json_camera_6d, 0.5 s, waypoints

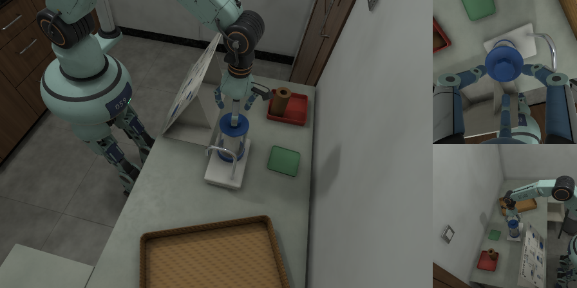R 53 -99 767, -3 56 83, -91 34 -26, 70, tips 0 -44 147, 38 19 146, -36 23 147. Base. Camera 828, 3 -56 -83
{"arm": {"position": [0.053, -0.099, 0.767], "rotation": [0.424, 0.756, -0.499, -0.905, 0.336, -0.260], "gripper": 0.070, "thumb": [0.000, -0.044, 0.147], "index": [0.038, 0.019, 0.146], "middle": [-0.036, 0.023, 0.147]}, "base": [0.000, 0.000, 0.000]}

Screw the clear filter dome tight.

{"arm": {"position": [-0.002, -0.147, 0.745], "rotation": [0.424, 0.757, -0.498, -0.905, 0.336, -0.261], "gripper": 0.142, "thumb": [0.000, -0.083, 0.146], "index": [0.071, 0.041, 0.147], "middle": [-0.071, 0.041, 0.147]}, "base": [0.000, 0.000, 0.000]}
